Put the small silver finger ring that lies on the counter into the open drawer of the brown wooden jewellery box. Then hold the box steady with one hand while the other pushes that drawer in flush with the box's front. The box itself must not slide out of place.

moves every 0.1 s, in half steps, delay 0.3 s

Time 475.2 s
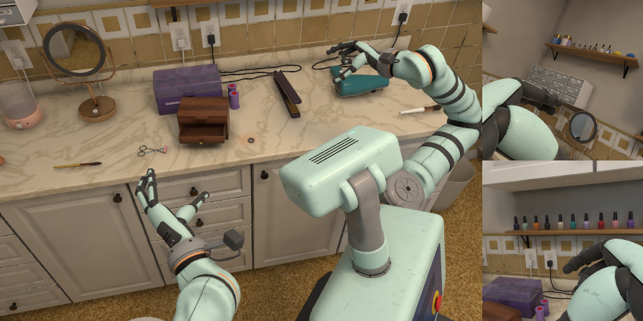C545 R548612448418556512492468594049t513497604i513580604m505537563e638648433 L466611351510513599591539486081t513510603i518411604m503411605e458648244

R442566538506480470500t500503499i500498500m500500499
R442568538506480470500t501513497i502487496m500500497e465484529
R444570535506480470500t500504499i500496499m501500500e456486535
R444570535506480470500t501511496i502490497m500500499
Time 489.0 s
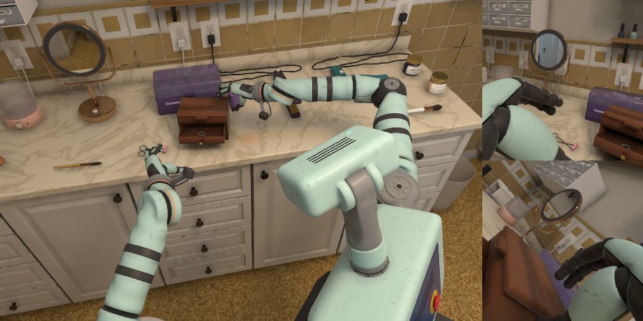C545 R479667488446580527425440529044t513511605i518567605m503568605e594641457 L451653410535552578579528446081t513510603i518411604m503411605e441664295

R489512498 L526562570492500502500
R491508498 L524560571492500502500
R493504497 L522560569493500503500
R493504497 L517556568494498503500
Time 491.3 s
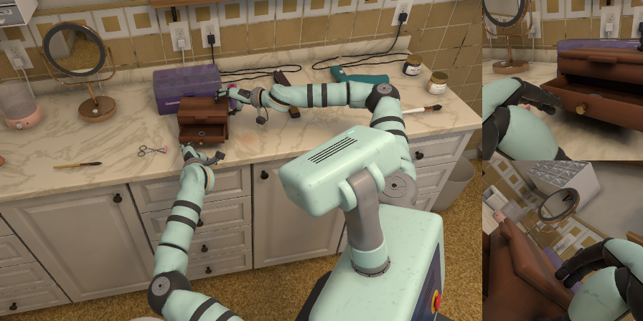C545 R476673491441577525429436529045t513511604i518568605m504569605e591646459 L461687450533564569577524441081t513510603i518411604m503410605e455675333

Rt500502500m500495499 L499498529
Rm500494499 L499498529
L499498529
L501498528
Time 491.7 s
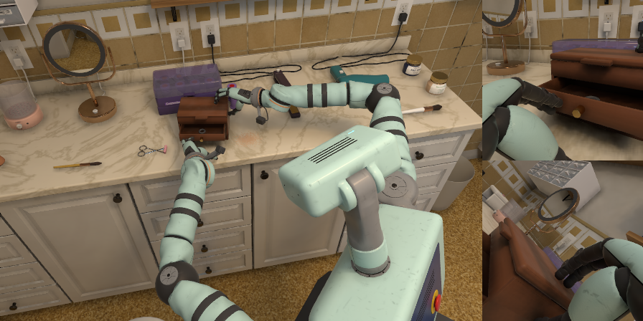C545 R476673491441577525429436529045t513511604i518568605m504569606e591646459 L461687456533564569577524441081t513510603i518411604m503410605e459673338

L501498528
L501496526
L502496522
Rt501502500m500493499 L501496516
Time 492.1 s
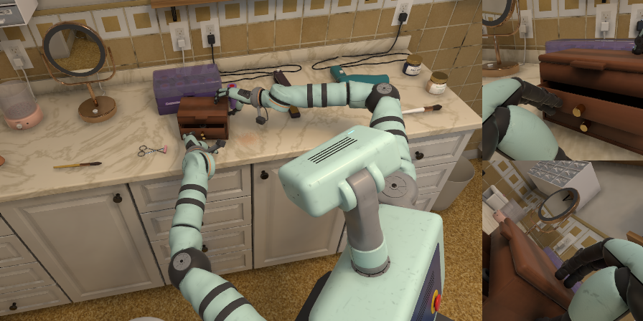C545 R476673491441577525429436529045t512511604i518568605m503569605e591646459 L461687463533564569577524441081t513510603i518411604m503410605e465672344

L502498508
Ri499499500
Li502498499
L504500497
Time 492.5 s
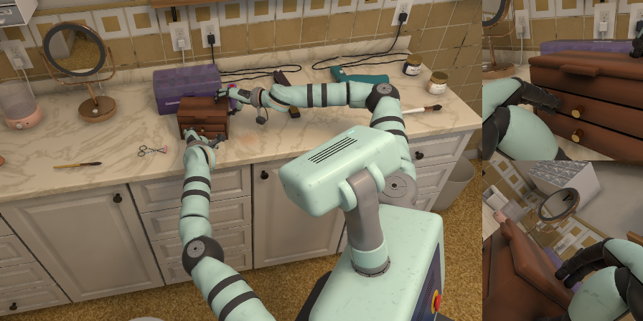C545 R476673491441577525429436529045t512511604i518568605m503569605e590646459 L460687468533564569577524441081t513510603i517412605m503410605e472670350

Rm501492499 L504500497
R506496497t501495500i500505501m502499500 L504498489
R518482497t501488500i501512500m502506500 L505496471i502497500
R533458490t500484500i501516500m501513501 L502484445i501499500
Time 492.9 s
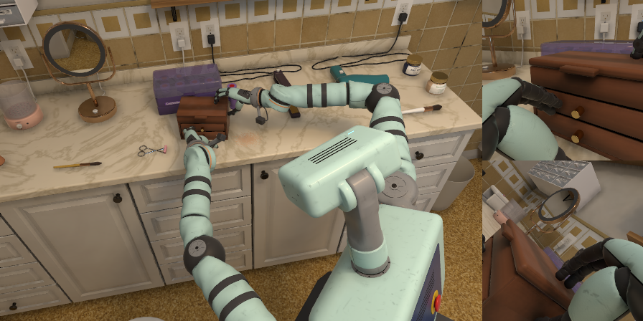C545 R476673491441577525429436529045t512511604i517568605m503569605e590646459 L460687469532564570578524442081t513510603i517412604m503410605e472669351

R547432479t500489500i501510499m500513500 L500468416i500501501e431510430
R552422465m499509500 L503452408i499502501
R549424456t500499500m499504499 L502442418
R537438460 L502446436
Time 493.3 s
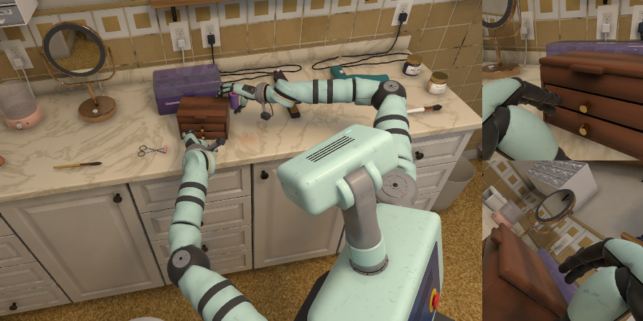C545 R481668490442577524428437530069t513498605i518582606m505577606e595643458 L460685461532564570578524442081t513510603i519410604m503410605e465671344

R523458469 L500458457
R510476480 L499476476
R504486491 L500488488i500499500
hold
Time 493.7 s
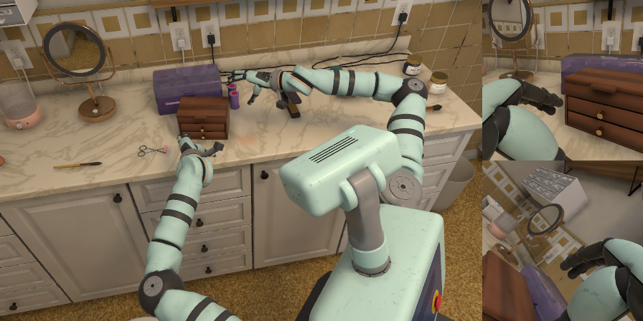C545 R490653482441577524429436529075t513496605i518583605m504583605e605639454 L460674446532564570578524442081t513510603i518411604m503410605e453668330

hold
hold
hold
hold
R501498496 L503498495
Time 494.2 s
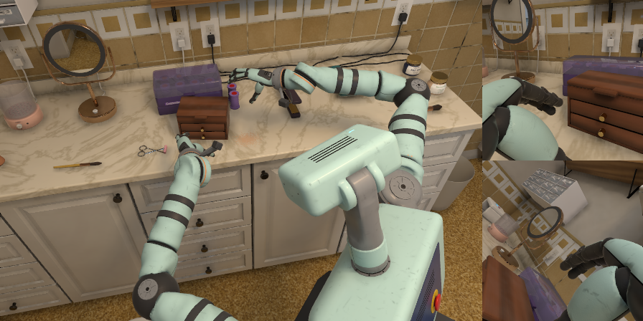C545 R491651481442577524428437529075t513496605i518583605m504583605e607639453 L460672444533564569577524441081t513510603i518411604m503410605e451666327

hold
R499496496
R499496496
hold
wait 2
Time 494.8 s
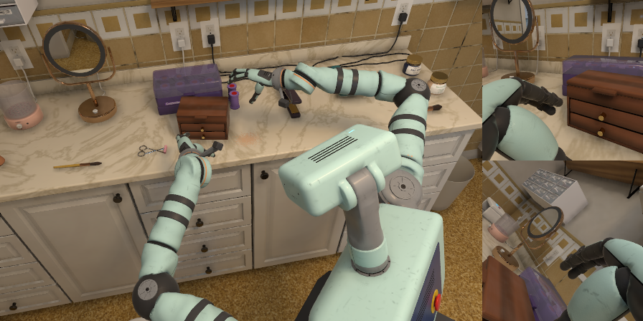C545 R491651481442577524428437529075t513496605i518583605m504583605e607639453 L460672443533564569577524441081t513510603i518411604m503410605e451666327

hold
hold
hold
hold
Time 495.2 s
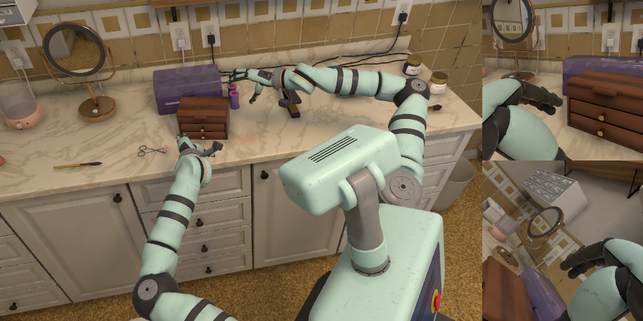C545 R491651480442577524428437529075t513496605i518583605m504583605e607639453 L460672443533564569577524441081t513510603i518411604m503410605e451666327

hold
hold
hold
hold
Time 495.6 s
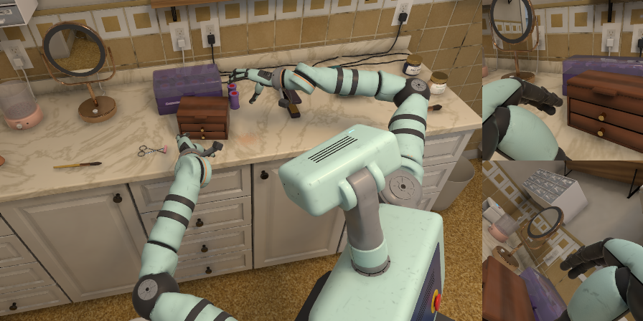C545 R491651481442577524428437529075t513496605i518583605m504583605e607639453 L460672443533564569577524441081t513510603i518411604m503410605e451666327

done
